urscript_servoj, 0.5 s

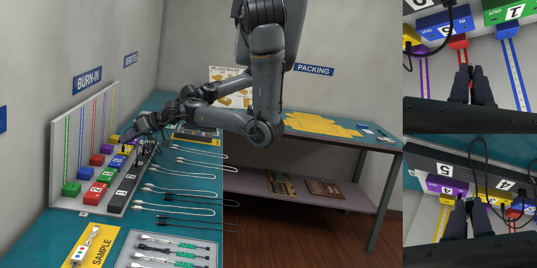R joints -25 39 -28 122 12 -51 12, 355 -234 109, 60 3 -80, -35 91 -23, 15. L joints -17 -7 -38 101 40 -31 -39, 433 11 129, 77 -6 -63, 31 91 29, 11. Torso joints 589. Base. Camera 148 1327 605, 1 -95 -30, -99 -5 14
servoj([-0.4375, 0.6873, -0.4939, 2.1210, 0.2169, -0.8914, 0.2015]) # right
rq_move(215) # right
servoj([-0.2933, -0.1211, -0.6550, 1.7608, 0.7027, -0.5431, -0.6742]) # left
rq_move(226) # left
set_torso([0.589])
set_base([0.000, 0.000, 0.0000])

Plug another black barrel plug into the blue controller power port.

servoj([-0.4267, 0.5147, -0.3285, 1.9997, 0.0000, -0.9490, 0.5972]) # right
rq_move(254) # right
servoj([-0.1560, -0.1609, -0.2932, 1.6516, -0.0042, -1.0345, -0.3847]) # left
rq_move(255) # left
set_base([0.000, 0.000, -0.0001])
